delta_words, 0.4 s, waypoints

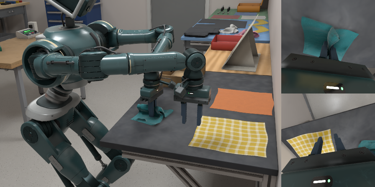R 151 476 930, 0 100 0, -93 0 36, 38. L 29 565 1180, 0 100 0, -52 0 -86, 7. Base. Camera 1358, -1 37 93, 100 4 0

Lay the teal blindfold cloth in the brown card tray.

R right 0 L up 15 tipaway 0 close 3 B500500500
